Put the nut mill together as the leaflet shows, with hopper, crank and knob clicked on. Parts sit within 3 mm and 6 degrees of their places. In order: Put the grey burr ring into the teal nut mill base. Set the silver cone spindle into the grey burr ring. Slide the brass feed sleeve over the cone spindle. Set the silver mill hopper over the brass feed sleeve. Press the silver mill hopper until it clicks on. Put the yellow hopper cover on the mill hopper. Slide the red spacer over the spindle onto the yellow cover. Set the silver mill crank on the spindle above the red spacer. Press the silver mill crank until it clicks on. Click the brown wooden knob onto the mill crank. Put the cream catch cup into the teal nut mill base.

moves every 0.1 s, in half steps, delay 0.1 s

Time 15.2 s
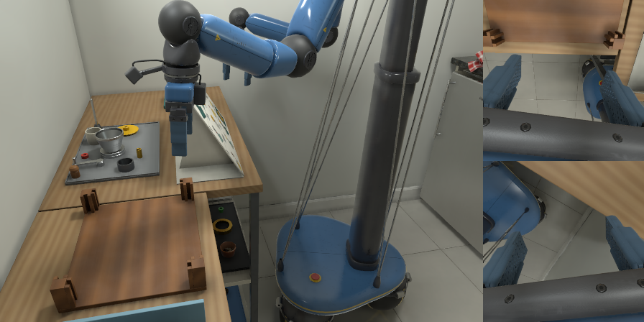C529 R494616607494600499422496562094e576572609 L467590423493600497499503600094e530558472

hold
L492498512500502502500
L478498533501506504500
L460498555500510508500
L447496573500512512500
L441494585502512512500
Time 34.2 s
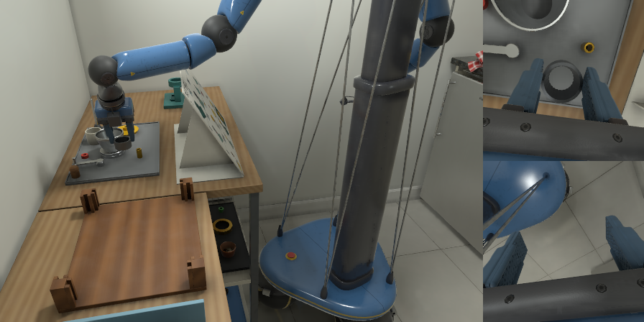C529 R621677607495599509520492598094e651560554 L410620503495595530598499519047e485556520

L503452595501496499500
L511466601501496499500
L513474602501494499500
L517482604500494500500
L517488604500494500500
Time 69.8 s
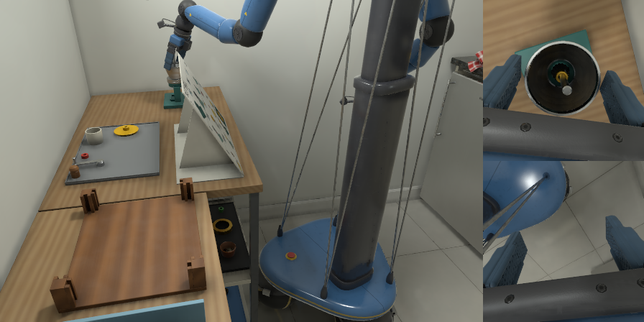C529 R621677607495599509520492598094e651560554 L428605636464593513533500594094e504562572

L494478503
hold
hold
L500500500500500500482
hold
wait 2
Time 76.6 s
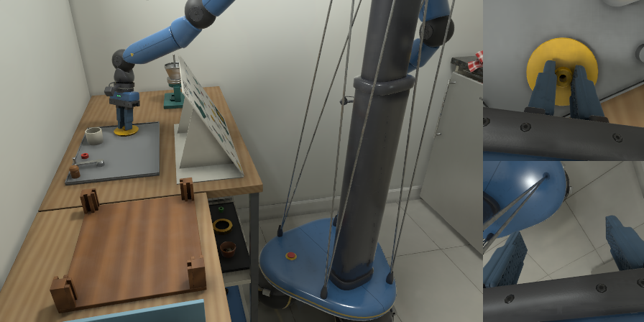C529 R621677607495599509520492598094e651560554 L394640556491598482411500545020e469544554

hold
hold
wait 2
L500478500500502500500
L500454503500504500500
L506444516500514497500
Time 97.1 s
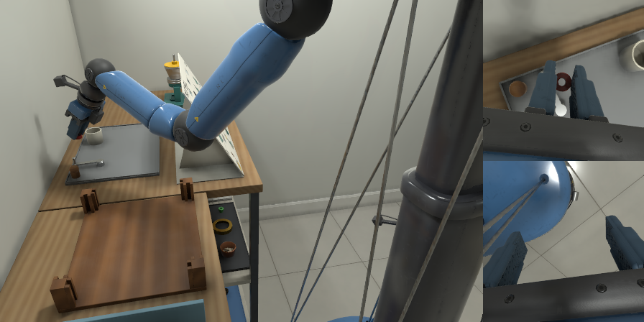C529 R615714462496600509533492594094e637597404 L376616499445582519533500594021e471587443

R501452498e501456496 L501450498e499456502
R501456498e501458498 L500456500e499458502
R500458500e500460500 L500458500e499458502
R499460502e499460502 L500460500e500460500
R500460500e499460502 L500460500e500458500
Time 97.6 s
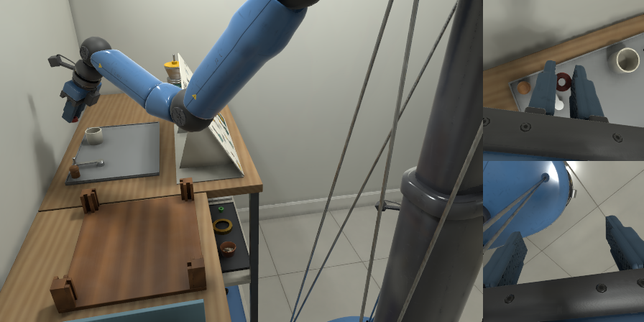C529 R615701462496600509533492594094e637585404 L376603499445582519533500594021e471576443

R500460500e499460502 L500460500e500458500
R500460500e499460502 L500460500e500460500
R500460500e500460500 L500460500e500460500
R500460500e500460500 L500460500e500460500
R500460500e500460500 L500460500e500460500
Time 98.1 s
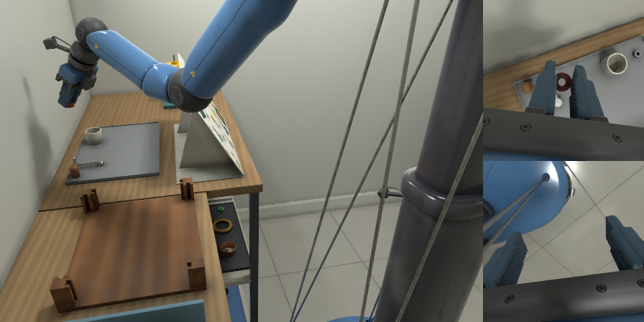C529 R615689462496599509533492594094e637574404 L376591499445582519533500594021e471565443

R500460500e500460500 L500460500e500460500
R500464500e499462502 L501464498e501460498
R501476498e496466507 L501474498e501464498
R500488500e498482506 L500488500e501480498
R500496500
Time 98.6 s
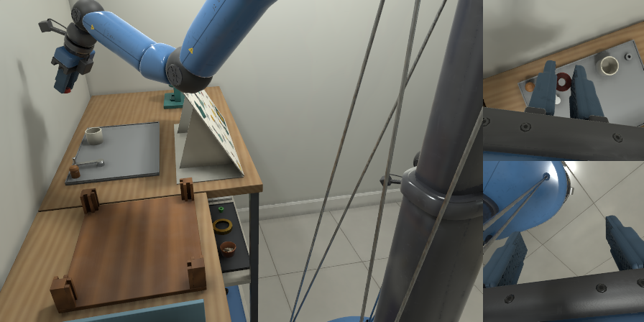C529 R615681462496600509533492594094e636565405 L376583499445582519533500594021e472555443

hold
hold
hold
B501499500
B504491500
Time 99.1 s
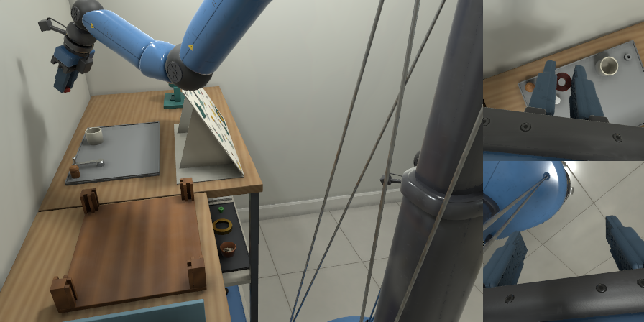C529 R615681462496599509533492594094e637565405 L376583499445582519533500594021e472556443

B510479500
B516466500
B521456500
B524449500
B526446500
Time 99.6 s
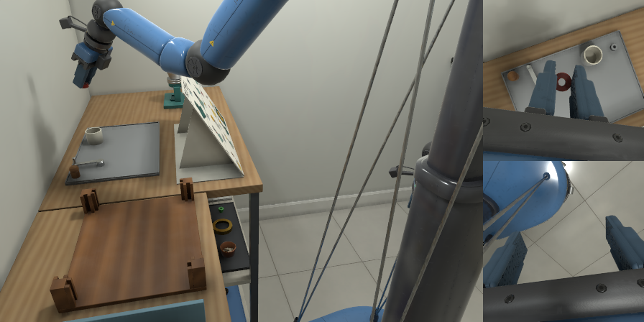C529 R629681477497599509533492594094e651565420 L391583514446582519534500594021e486555458

B525447500
B523452500
B519459500
L495502493 B515468500
B509480500
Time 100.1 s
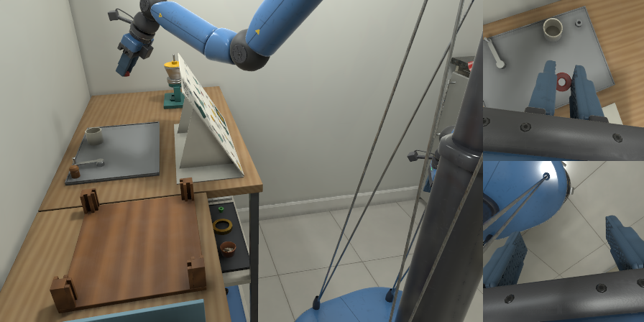C529 R649681498496600509533493594094e670565440 L411583535445581519533500594021e506556478

B504492499
B502499499
B505501500
B510500501
B515498500
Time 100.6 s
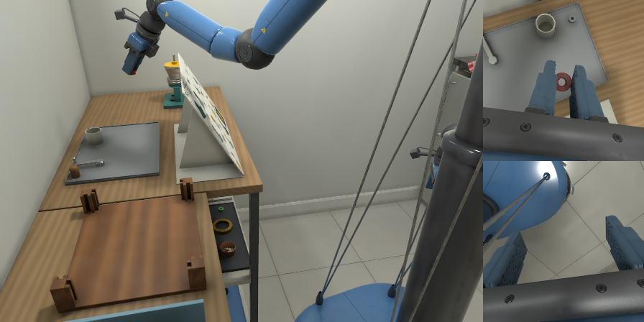C529 R649681500497599510533492594094e671565444 L411583536446582520533500594021e506556482

B519496499
B522496499
B525496500
B528497500
B530497500
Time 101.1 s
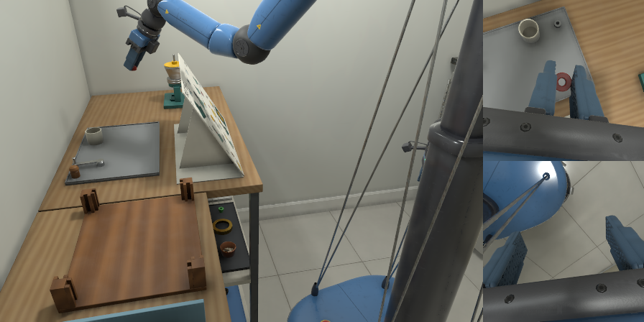C529 R647681514496599509533492594094e669565456 L409583551445581519534500594021e504556495

B533497500
B535496500
B537495499
B539495499
B540495499
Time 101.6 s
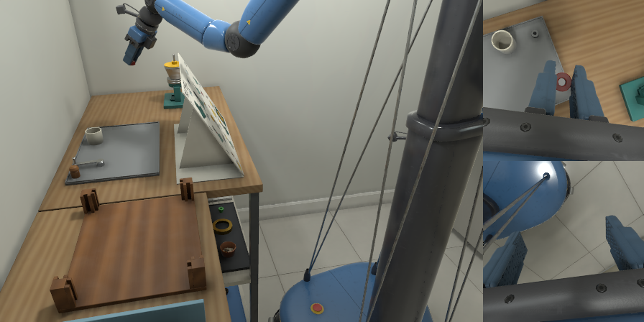C529 R642681533496599509533492594094e664565475 L404583570446582519534500594021e499556514

B540495500
B541495500
B541495500
B540495499
B539495499
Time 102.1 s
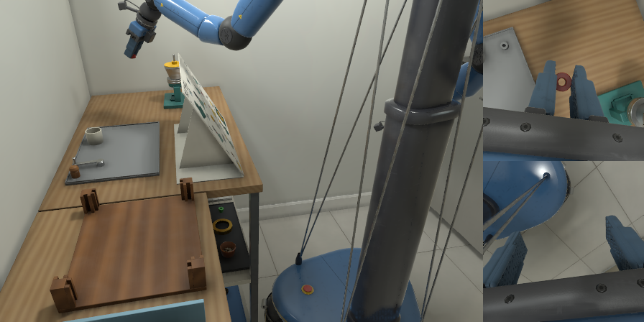C529 R637681555497600509533492594094e659565497 L399583592446582520534500594021e494556536

B538496500
B536496500
B533496500
B531496499
B528497500
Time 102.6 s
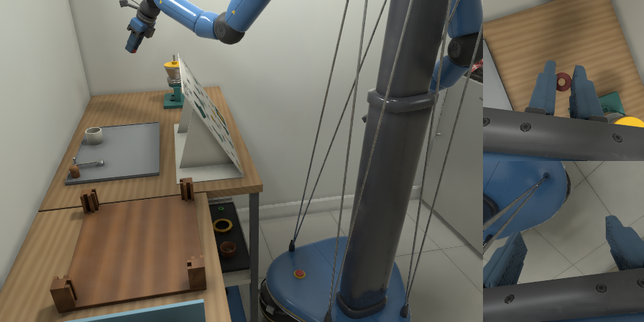C529 R632681574497600509534492594094e654565516 L394583612446582520534500594021e489556555

B525497500
B522497500
B519498499
B515498500
B511499500
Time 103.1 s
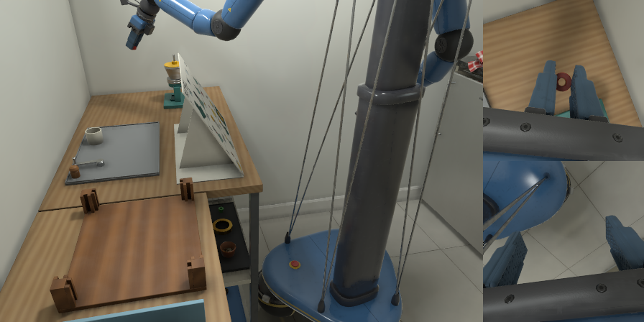C529 R630681585496600509534493594094e651565527 L392583624446582520534500594021e487556567

B507499500
hold
hold
hold
hold
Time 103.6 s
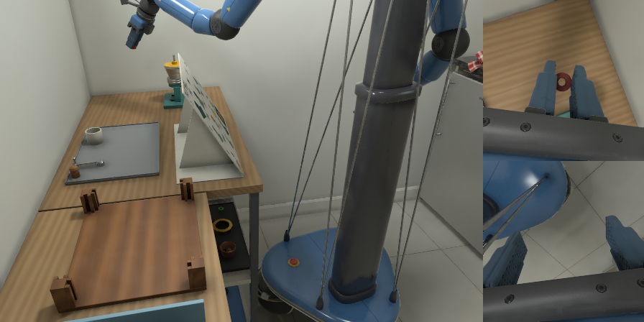C529 R630681586496599509534492594094e651565529 L391583625446582520534500594021e486556568

hold
hold
hold
hold
hold
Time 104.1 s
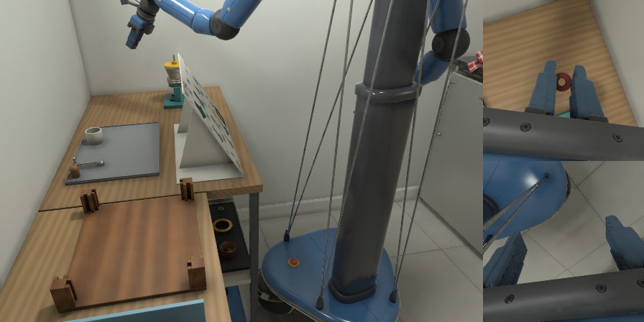C529 R629681587496600509534492594094e651565529 L391583625446582520534500594021e486556568

hold
hold
L500498500
hold
hold
L510500503500492500500
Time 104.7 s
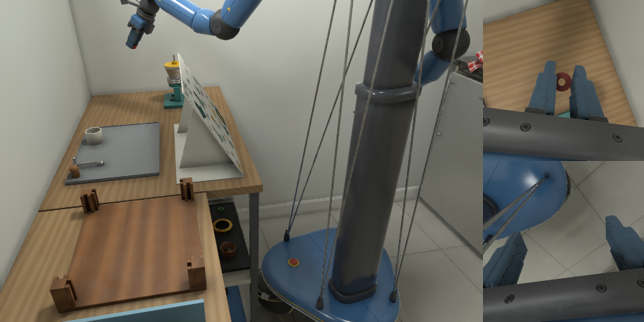C529 R629681587496600509534492594094e651565529 L391583625446582520534500594021e486556568

L522500505500484500500
L532502508500476500500
L540502512500470500500
L544504513500466500500
L544504513500464500500
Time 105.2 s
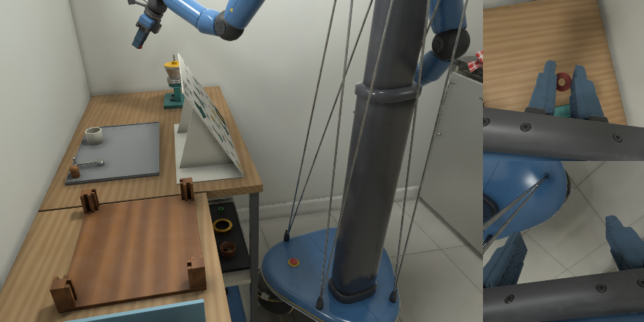C529 R630681587496599509534492594094e651565529 L399584627443582509514500599021e492557572

L544504513500464500500
L547504512500466500500
L547504512498466499500
L547504512498464499500
L548504514500464500500
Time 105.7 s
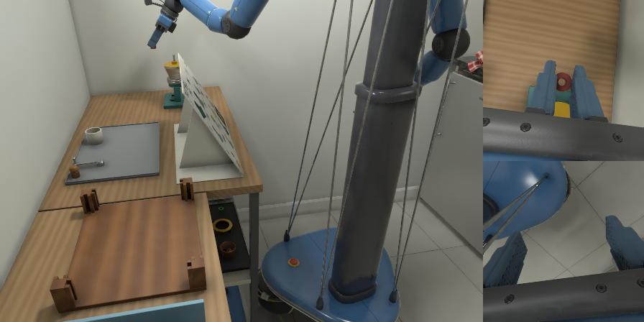C529 R630681587496599509534492594094e651565529 L412585631443582489481500598021e496556579

L548504514500466500500
L547506512500466500500
L547506512500466500500
L545508514500466500500
L540510514501468498500
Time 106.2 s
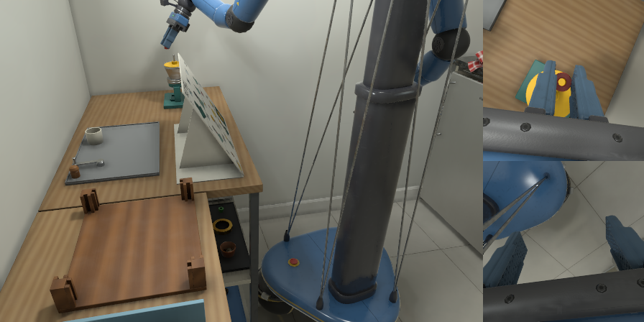C529 R630681587496599509534492594094e651565529 L426587635450581469447500585021e499551587

L531510510501474498500
L522508508500482500500
L513504503
L504500501500498500500
hold
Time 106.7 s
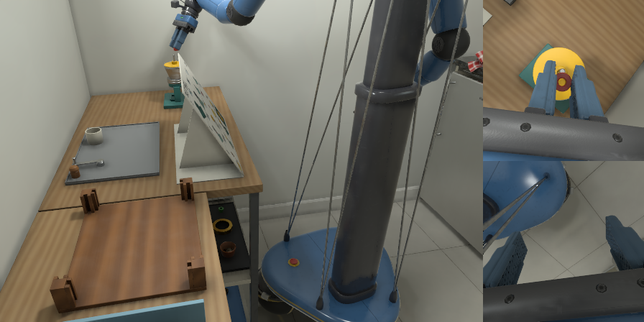C529 R630681587496600509534492594094e651565529 L431589636455581463435500576021e499549591

hold
L489502494
L482506490501500498500
L483512489
L489516491
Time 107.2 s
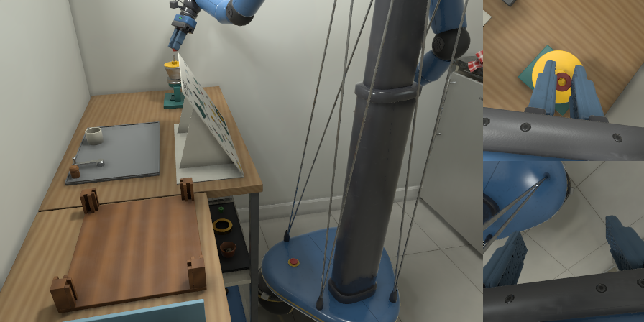C529 R630681587496599509534492594094e651565529 L429590635456582463435500576021e498548590

L495522496
L500528500
L502532501
L502532501
L500520500
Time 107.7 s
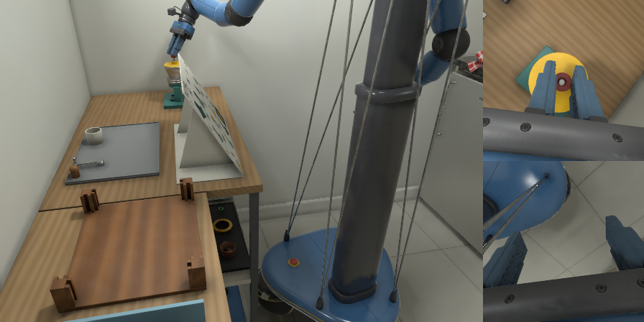C529 R630681587496599509534492594094e651565529 L428597634456582463435500576021e498549589

hold
hold
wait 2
L500500500500500500512
L500500500
hold
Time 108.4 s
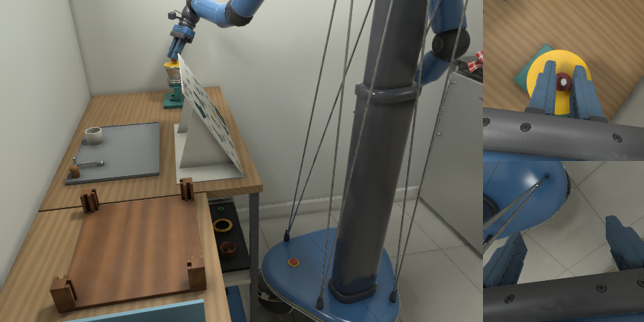C529 R630681587496599509534492594094e651565529 L428599634456582463435500576021e498549589

hold
hold
hold
L500496500
L500476500
L501458498
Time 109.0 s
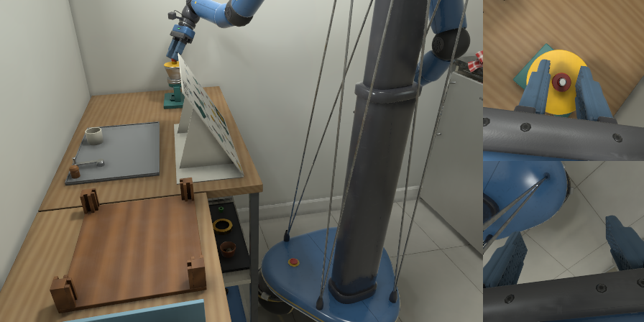C529 R630681587496600509534492594094e651565529 L428597634456582463435500576033e498549589

L501460498501496498500
L501472496501488496511
L499482486502480494500
L495494475505472494500
L490506458507466495500
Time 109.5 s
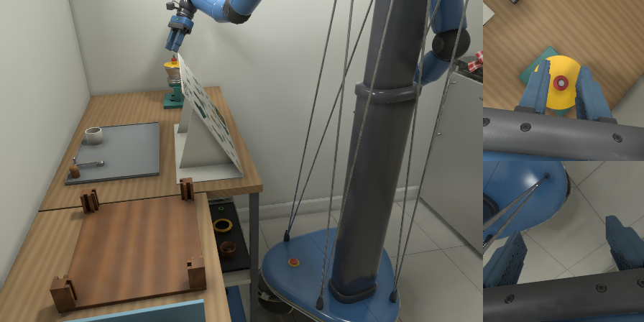C529 R630681587496599509534492594094e651565529 L428590631465584459425501566041e494546590

L486512445508464494500
L482522431509464495500
L478528425509464495500
L478534423509464495500
L478532423510464498500
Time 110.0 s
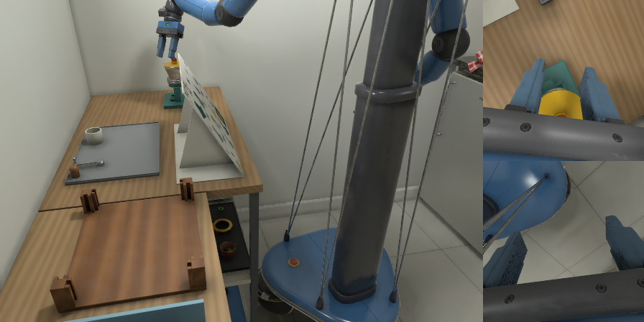C529 R629681587496599509534492594094e651565529 L423596615482589458408500540044e488549581

L481532425510464498500
L480530430510466498500
L480524432510466498500
L482522434510464498500
L483520435510464500500
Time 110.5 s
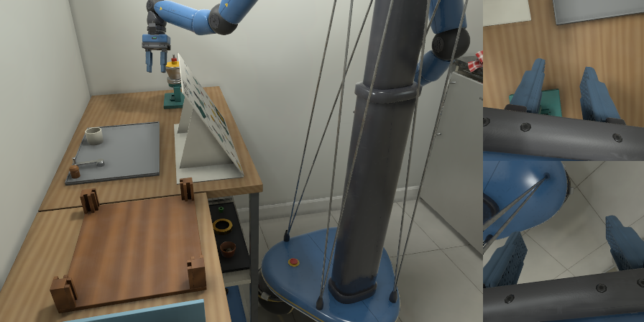C529 R630681587496599509534492594094e651565529 L418604595498593463400500507044e483553569

L482518436509464502500
L482516436509464502500
L482516436510464500500
L482514434510464503500
L480512432509464505500
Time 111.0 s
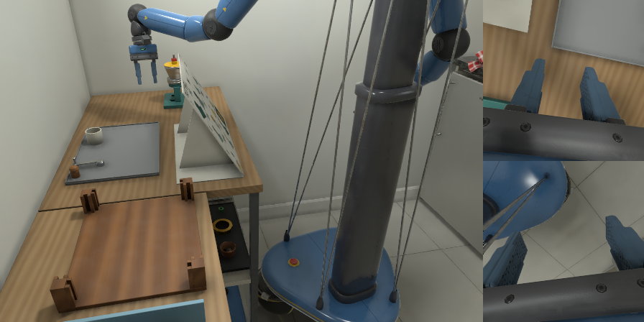C529 R630681587496599509534492594094e651565529 L413609577508596473404501472044e480555558

L479514431510464503500
L479514431509466502500
L477512433507466504500
L476510434508464506500
L475510433506464508500
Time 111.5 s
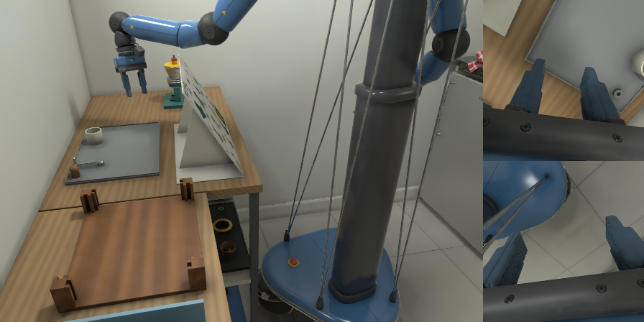C529 R629681587496599509534492594094e651565529 L406612559512598485419501442044e477556547

L476510434506464508500
L475510439506464508500
L474512440506464508500
L474512440506464508500
L475512439505464509500
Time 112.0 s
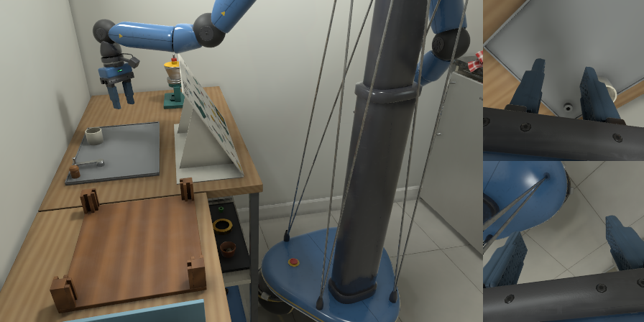C529 R630681587496599509534492594094e651565529 L399616541508600495444501417044e474554537

L477512440504466511500
L478514441504466511500
L480516440502464510500
L482520436502464510500
L485524436502464510500
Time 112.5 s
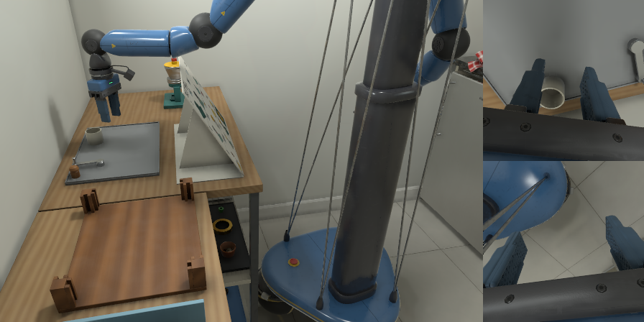C529 R630681587496599509534492594094e651565529 L393620524500600501475500403044e473553529

L488526436501464511500
L491524436500464513500
L493526435498464512500
L495526437498466512500
L497522441498468509500
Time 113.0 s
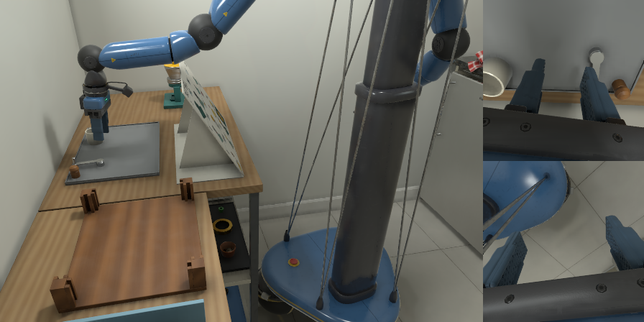C529 R630681587496599509534492594094e651565529 L390627507489599499509500400044e474553522

L499518453498474509500
L498512467498482506500
L500506484497490503500
hold
L502500501500500500500
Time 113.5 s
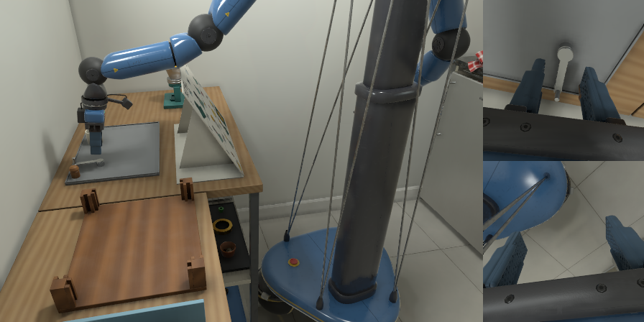C529 R629681587496599509534492594094e651565529 L390631497484599495527500404044e475553519

L502500501
L500502500
L500516500
L500530500
L500540500
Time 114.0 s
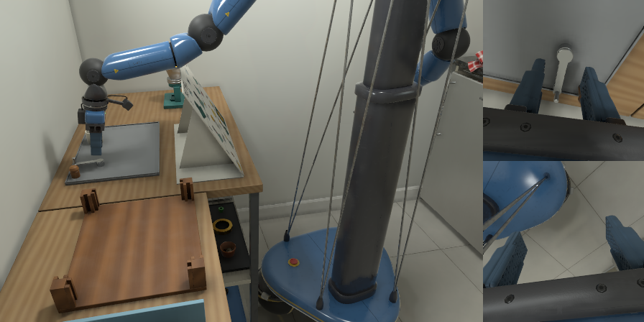C529 R630681587496599509534492594094e651565529 L390634497484599496527500404044e473552519

L500542500
L500536500
L500524500
L501512498
hold
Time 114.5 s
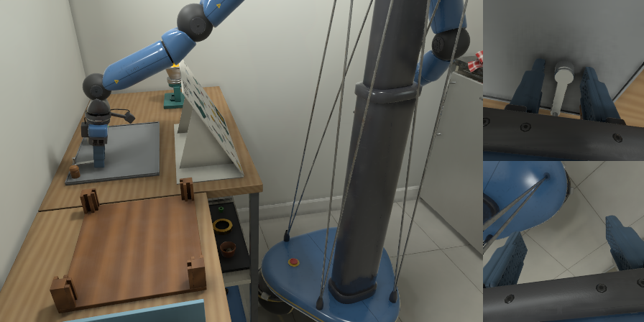C529 R629681587496599509534492594094e651565529 L390643497484599496527500404044e466544517

hold
L500498500500498500460
L500500500500498500460
L499500502500500500460
hold
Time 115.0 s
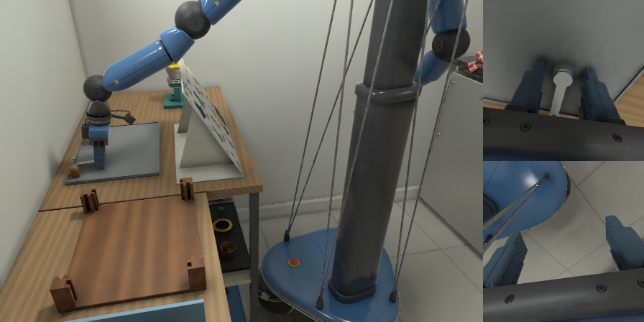C529 R630681587496599509534492594094e651565529 L390643497484599495527500404041e466544517

L500498500500500500460
hold
hold
hold
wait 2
L500478500
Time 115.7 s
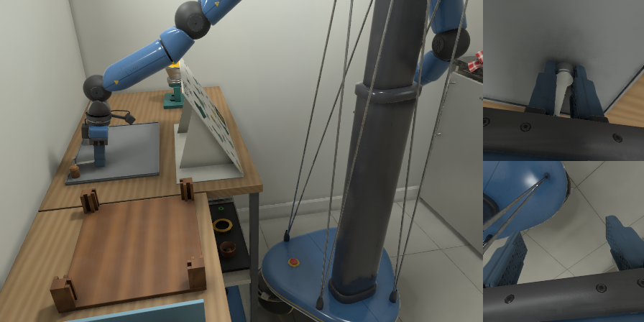C529 R629681587496599509534492594094e651565529 L390643497484599495527500404021e466544517

L499458502500504500500
L500456513501514498500
L497456526501522496500
L491452552502530494500
L487448577502534494500
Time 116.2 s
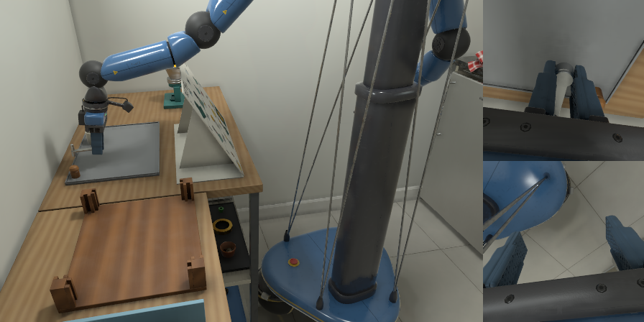C529 R630681587496599509534492594094e651565529 L389631503486599499512501401021e472551521

L488450594499534494500
L495452601499534494500
L502454602501534496500
L509456603501534498500
L518458602501534498500
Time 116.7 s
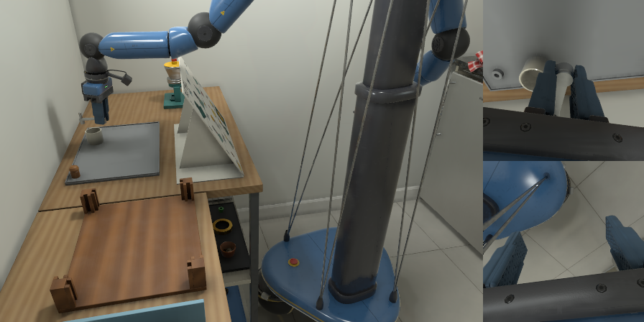C529 R629681587497600509534492594094e651565529 L388618530491600502479500402021e474554532

L523460601501534498500
L526462601502532501500
L530466602502532501500
L533466602502532501500
L536468602502532501500
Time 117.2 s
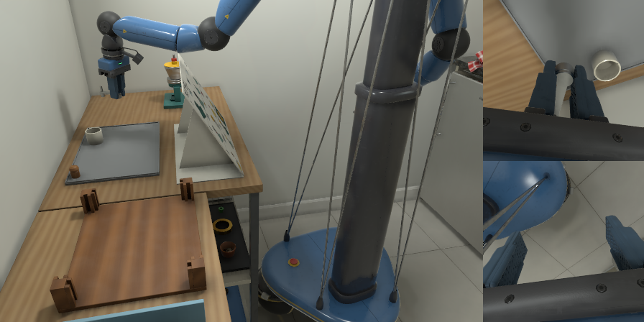C529 R629681587497600509534492594094e651565529 L396608559491599506450501413021e480558543

L539468601502532501500
L539470598502532501500
L537470600503532503500
L539468601503530503500
L539468601502532501500
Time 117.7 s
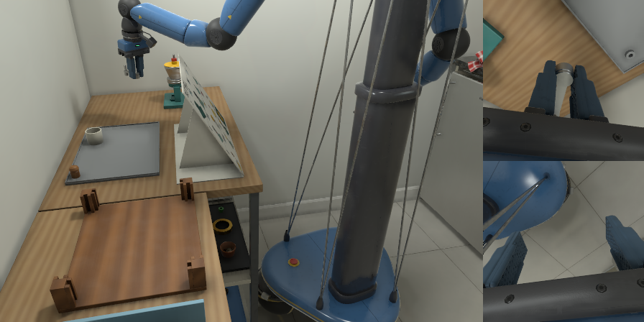C529 R630681587497599509534492594094e651565529 L407599586492599510426500432021e484560553

L539468601502532501500
L539470601504532501500
L540470600504532501500
L540470600502532501500
L542474601502532501500
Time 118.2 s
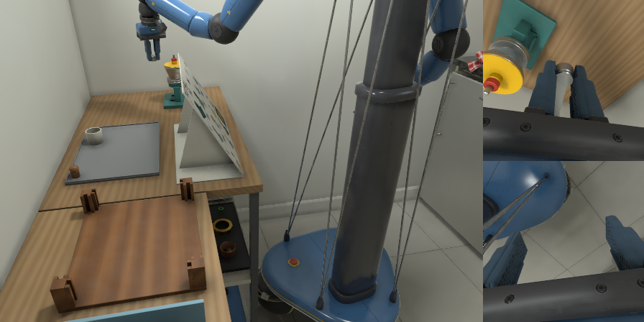C529 R629681587497599509534492594094e651565529 L417591614494599513409500458021e485556565

L545482596503534500500
L547490588503534500500
L544502569502528501500
L536508547502520501500
L521506522503510500500
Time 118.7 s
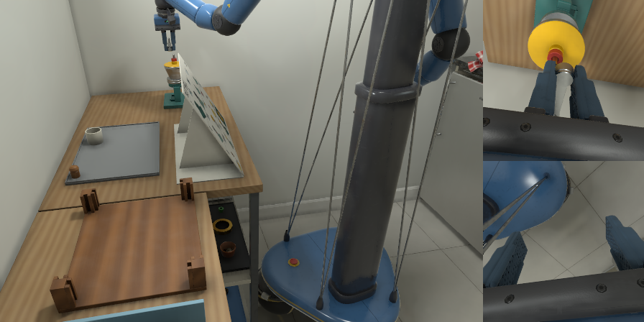C529 R630681587496600509534492594094e651565529 L430590636498599516401500486021e488553575

hold
hold
hold
L498508499
L498516499
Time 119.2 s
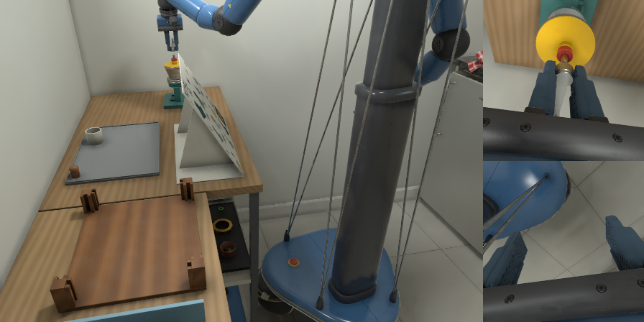C529 R629681587496599509534492594094e651565529 L430591636498599517401500486021e489554575

L501518498
L501516498
L500518500
L498518499
L500510500
